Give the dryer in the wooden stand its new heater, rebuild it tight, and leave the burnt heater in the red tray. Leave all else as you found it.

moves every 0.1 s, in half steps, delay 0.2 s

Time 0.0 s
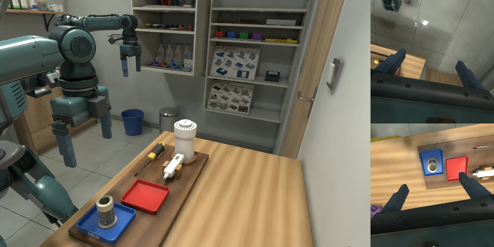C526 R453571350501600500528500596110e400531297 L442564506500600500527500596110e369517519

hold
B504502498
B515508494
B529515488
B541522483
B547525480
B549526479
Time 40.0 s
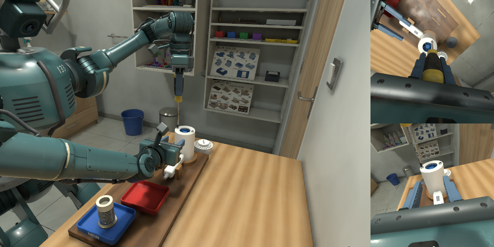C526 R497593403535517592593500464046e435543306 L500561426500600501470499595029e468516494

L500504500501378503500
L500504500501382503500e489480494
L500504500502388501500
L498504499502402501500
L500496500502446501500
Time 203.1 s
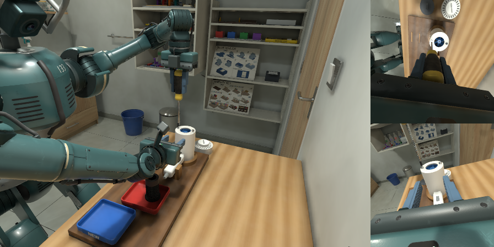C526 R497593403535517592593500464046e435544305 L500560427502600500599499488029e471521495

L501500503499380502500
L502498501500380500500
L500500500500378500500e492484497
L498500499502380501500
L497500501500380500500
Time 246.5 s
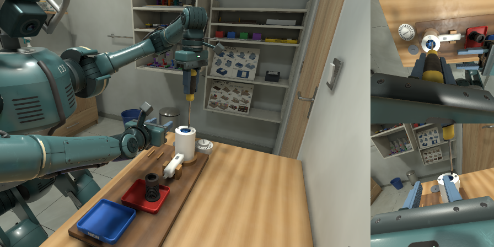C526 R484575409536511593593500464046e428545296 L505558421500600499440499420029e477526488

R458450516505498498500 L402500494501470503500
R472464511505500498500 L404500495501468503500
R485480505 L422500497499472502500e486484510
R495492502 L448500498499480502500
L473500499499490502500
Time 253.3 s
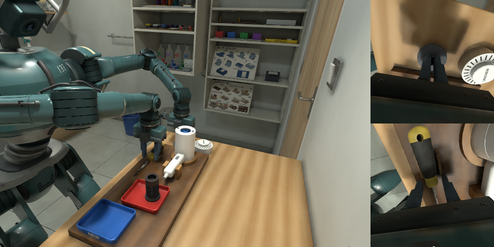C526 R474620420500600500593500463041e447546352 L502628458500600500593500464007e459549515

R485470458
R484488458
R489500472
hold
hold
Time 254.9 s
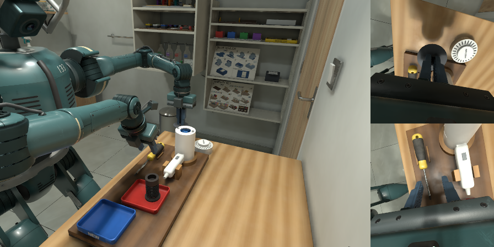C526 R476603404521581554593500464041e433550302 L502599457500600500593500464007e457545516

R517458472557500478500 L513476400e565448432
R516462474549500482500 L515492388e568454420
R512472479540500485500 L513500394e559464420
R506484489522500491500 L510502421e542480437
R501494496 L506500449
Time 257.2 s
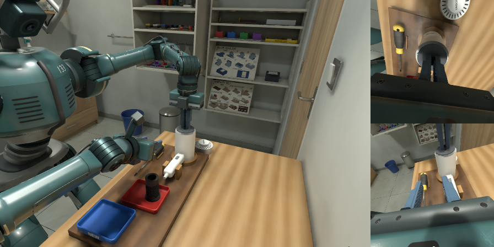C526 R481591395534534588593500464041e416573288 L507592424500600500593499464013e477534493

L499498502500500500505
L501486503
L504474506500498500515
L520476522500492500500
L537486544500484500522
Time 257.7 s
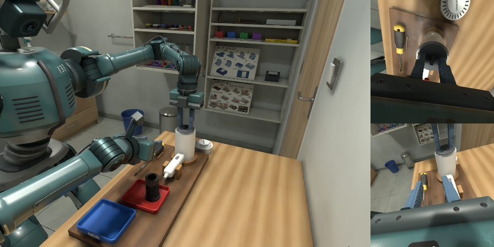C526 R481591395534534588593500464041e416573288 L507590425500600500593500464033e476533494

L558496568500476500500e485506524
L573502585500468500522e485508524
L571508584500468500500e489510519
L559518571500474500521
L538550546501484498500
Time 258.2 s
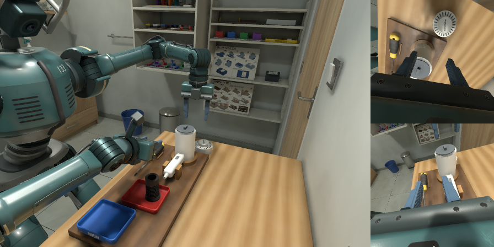C526 R481591395534534588593500464041e416572287 L520588440500600499599500484073e472535500

L518582520501492498511
L505602504
L500608500e508528496
L498586499500500500500e509520493
L500554500e507512494
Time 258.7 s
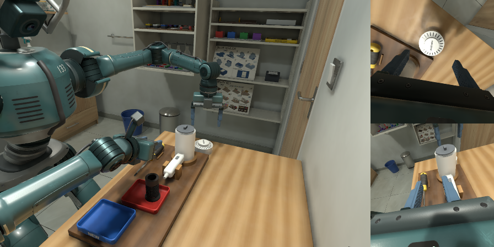C526 R481591395534534588593500464041e416572287 L527607449500600500600500495094e473542501

L500526500
hold
hold
hold
L499514502500500500497
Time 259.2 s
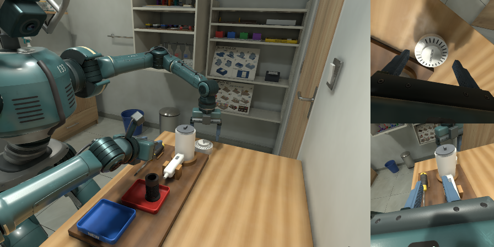C526 R481591395534534588593500464041e416572287 L527617449500600500600500494094e474544500

L499532502
L499542502
L497544501
L498540499
L500534500
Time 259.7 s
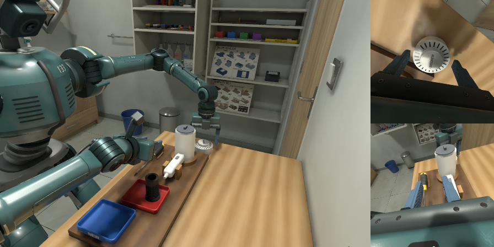C526 R481591395534534588593500464041e416572288 L527625449500600500600500494091e475547499

L500520500
hold
hold
L500500500500500500475
hold
hold
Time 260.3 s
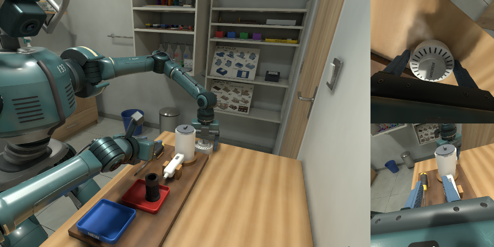C526 R481591395534534588593500464041e416572288 L527630449500600500600500494091e476548498

hold
hold
hold
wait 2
L500482500500494500500
L500458500500484500500
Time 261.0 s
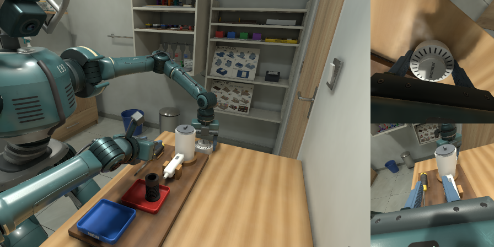C526 R481591395534534588593500464041e416572288 L527630449500600500600500494080e476548498

L502424501500456500500e490474511
L502398501499424502500e488462510
L500382500499402502500e485460512
L498378499497390501500e486464510
L498386495497386501500e490468505
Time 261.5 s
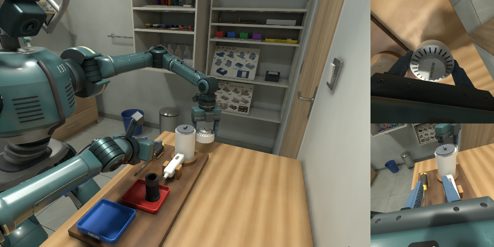C526 R481591395534534588593500464041e416573288 L527608449501600499589500545080e473541501

L492400486496384500500e491468501
L474434465496386499500e494472498
L457466444499392497500e502478490
L445488431499396497500e509480482
L438498424499400497500e514478473
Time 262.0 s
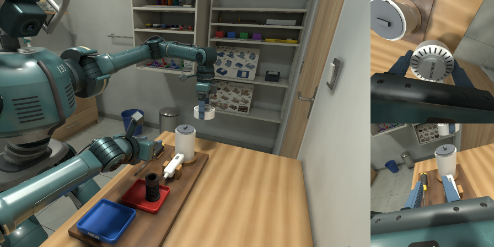C526 R481591395534534588593500464041e416573288 L522586442505600499507501600080e471533501

L440500427499400497500e518472464
L450502439501394498500e519474460
L465508457501388498500e516476461
L482522480503388497500e514486469
L493528495503396497500e511492476
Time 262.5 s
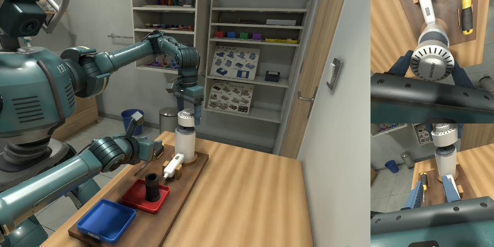C526 R481591395534534588593500464041e416572288 L508587425507600506416503555080e475527492

L497522501503420497500
L499508502503448499500
L499502502500476500500
L500500500500494500500
hold
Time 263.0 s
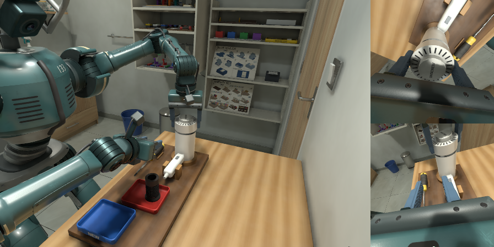C526 R481591395534534588593500464041e416572288 L507591425504599511400504506080e477526488

hold
hold
L500502500478500509500
L501504498458500516500
L500506500465498513500
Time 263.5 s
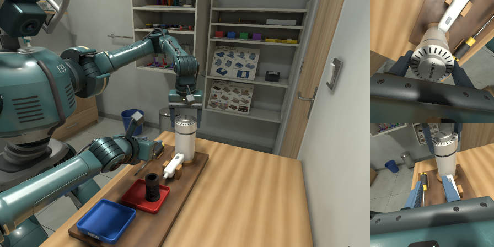C526 R481591395534534588593500464041e416572287 L507591424502600506400502506080e476527490

L501506498
L496504492499500502500
L497502490
L498504495505500498500
L499506497513500494500
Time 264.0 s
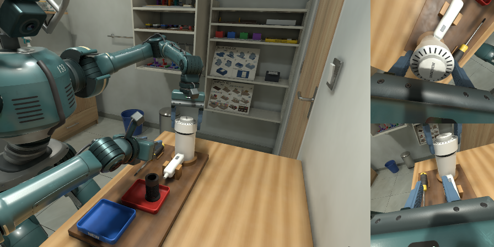C526 R481591395534534588593500464041e416572287 L507592423496599491400496506080e475531495

L500508500515500493500
L500508500515500495500
L501506503
L501506503
L501504503500500500500
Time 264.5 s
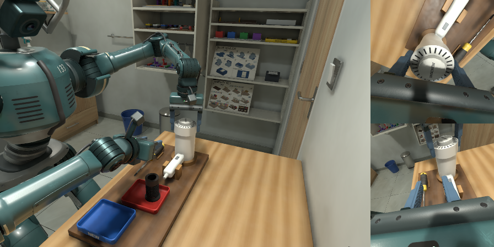C526 R481591395534534588593500464041e416572288 L507594423500600502400500505080e477529491

Le499492497
hold
hold
L500500500500540500500
L500500500498582499500
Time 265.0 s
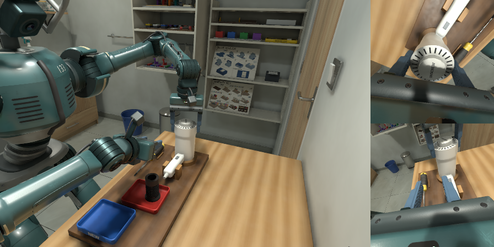C526 R481591395534534588593500464041e416572288 L507595423501600502400500508080e476529491

L497500501498608499500
L497500501498616499500e498506506
L499500502498620499500
L500500500498620499500
L500500500498622499500e500512506
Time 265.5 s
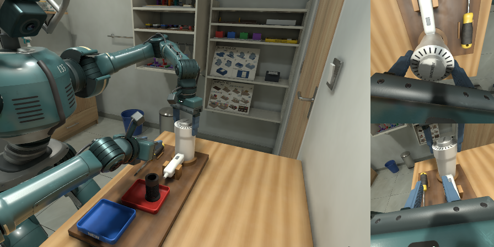C526 R481591395534534588593500464041e416573288 L507595424502600501445500583080e476531492

L500500500498622499500
L500500500498622499500e498506506
L500500500498620499500
L502500501498622499500
L502500501498622499500e502508501
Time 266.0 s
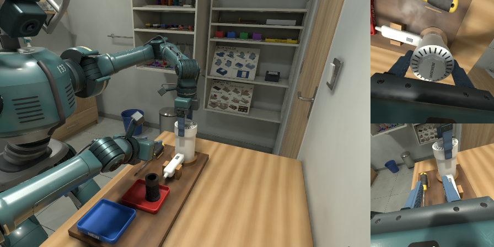C526 R481591395534534588593500464041e416573287 L507595424501600499550500586080e476534494

L503500499498622499500
L501500498496622499500
L501500498496620499500e500504500
L501500498498620499500
L501500498498620499500
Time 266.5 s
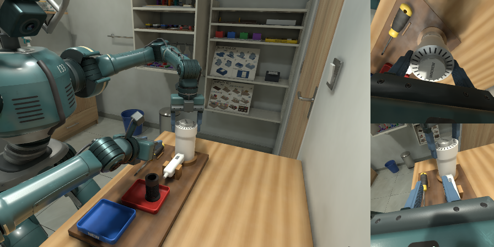C526 R481591395534534588593500464041e416573288 L507595424500600499600500492080e477536494

L501500498498624499500e503506497
L501500498496622499500
L499500497498622499500
L499500497498620499500e504504495
L499500497498622499500
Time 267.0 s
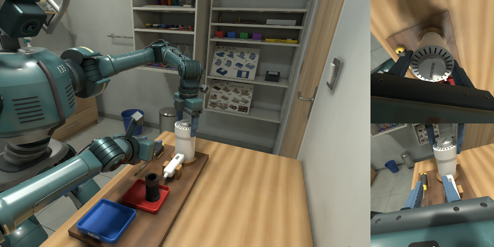C526 R481591395534534588593500464041e416573287 L507595424498600500537501407080e478538493

L499498497498622499500
L498498499498620499500e501500498
L498498499498612499500
L498498499498596499510
L500500500500558500500
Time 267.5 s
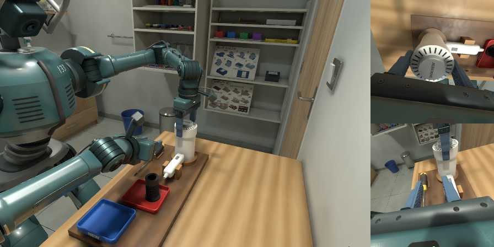C526 R481591395534534588593500464041e416573287 L507596423499600502434501425080e478538492

L500500500500522500500
hold
L500500500500494500500
L500502500500468500500
L500502500500440500500e501496498
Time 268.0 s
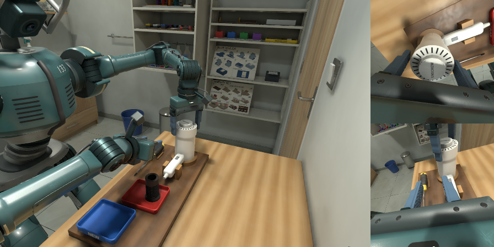C526 R481591395534534588593500464041e416572287 L507595423500600502417501444090e478539492

L501500503499410502500
L501498503499390502500e497492501
L502500501501382503500
L500500500502382501500
L500500500502400501500e497492501
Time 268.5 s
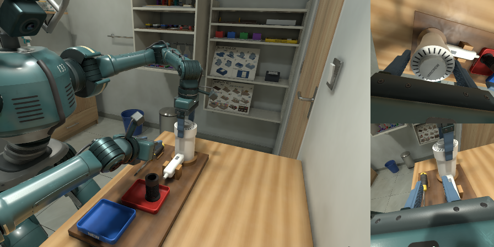C526 R481591395534534588593500464041e416572288 L507595424498600500486500401090e478538493

L499500502500422500500
L500500500500456500500
L500500500500484500476
hold
L500500500500500500500
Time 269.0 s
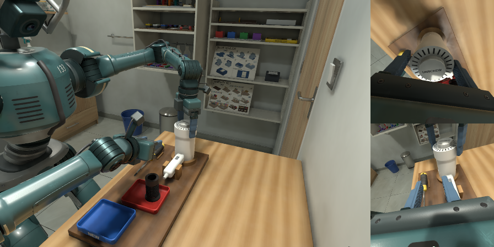C526 R481591395534534588593500464041e416572288 L507596424499600500544500410085e478537493

hold
L500500500500504500500
L500500500500528500500
L501500498500556500500
L501500498500588500500
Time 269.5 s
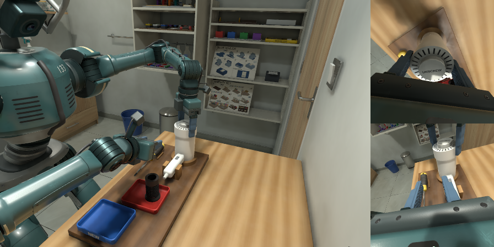C526 R481591395534534588593500464041e416572287 L507596424498600500536500407080e478538493

L501500498498606499500e501498498
L500500500498596499500
L498500499499574497500
L498500499498544499500
L500500500500520500500
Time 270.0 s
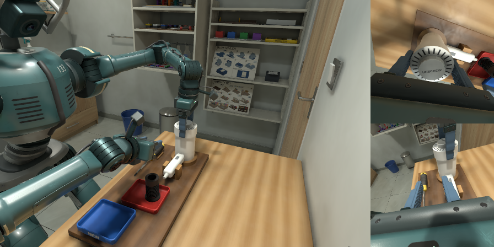C526 R481591395534534588593500464041e416573287 L507596424499600501460501408080e478538492

hold
hold
L500500500498508499514
hold
hold
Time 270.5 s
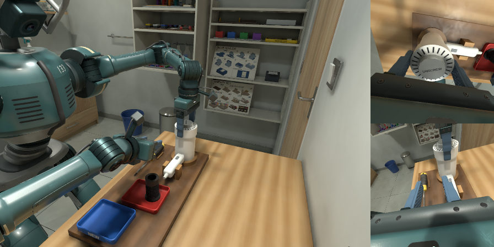C526 R481591395534534588593500464041e416573287 L507596424498600501456501410081e478538492

hold
L500498500
L500486500
L500470500
L501444498501500498500
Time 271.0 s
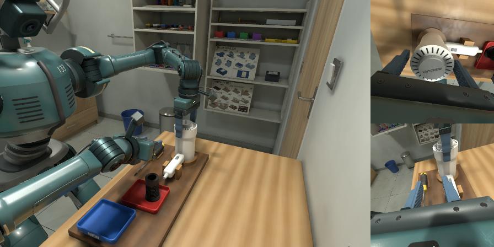C526 R481591395534534588593500464041e416573287 L507595424499600501453500412094e478538492

L500422500
L490412505499500497500e488464504
L475418510
L453440519
L440468525
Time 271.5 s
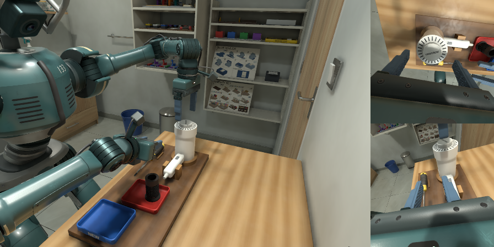C526 R481591395534534588593500464041e416573287 L505575424500600500453500412094e476531493

L447488523
L462496516
L480500508
hold
hold
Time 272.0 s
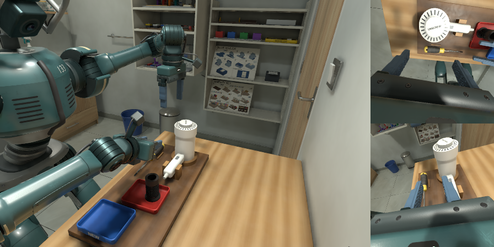C526 R481591395534534588593500464041e416573288 L493570429501600500453500412094e471532499

hold
hold
hold
hold
hold
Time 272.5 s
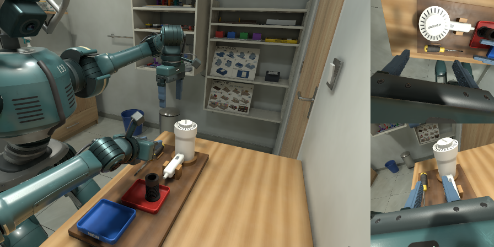C526 R481591395534534588593500464041e416573288 L493571429500600500453500412094e472532499

hold
hold
hold
hold
hold
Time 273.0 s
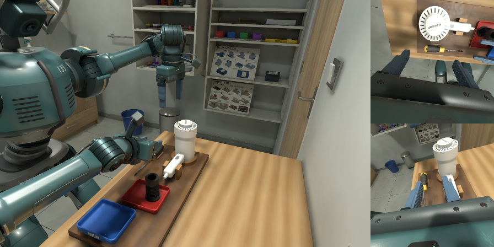C526 R481591395534534588593500464041e416573287 L493571429500600500453500412094e472532499

done
